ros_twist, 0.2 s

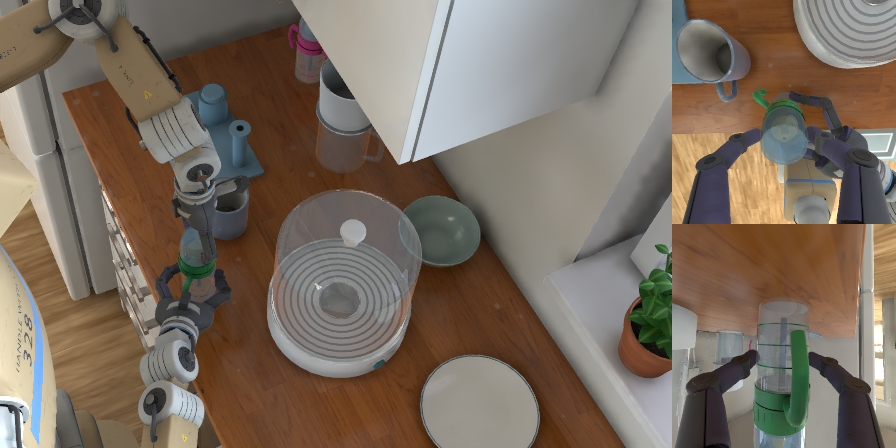R 402 117 63, 43 82 -37, -89 46 0, 52, tips 0 -36 146, 0 32 147. L 407 120 154, 0 0 -100, 10 -99 0, 48, tips 0 33 146, 0 -32 146. Base. Camera 181 -718 1537, 27 48 -83, 93 -37 9

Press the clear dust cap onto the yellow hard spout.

right_twist: {linear: {x: -0.002, y: 0.000, z: 0.001}, angular: {x: 0.00, y: 0.00, z: 0.00}}
right_gripper: {position: 0.037}
right_thumb: {thumb_x: 0.000, thumb_y: 0.000, thumb_z: 0.000}
right_index: {index_x: 0.000, index_y: 0.000, index_z: 0.000}
left_twist: {linear: {x: -0.001, y: -0.002, z: -0.024}, angular: {x: 0.00, y: 0.00, z: 0.00}}
left_gripper: {position: 0.034}
left_thumb: {thumb_x: 0.000, thumb_y: 0.000, thumb_z: 0.000}
left_index: {index_x: 0.000, index_y: 0.000, index_z: 0.000}
cmd_vel: {linear: {x: 0.000, y: 0.000}, angular: {z: 0.00}}
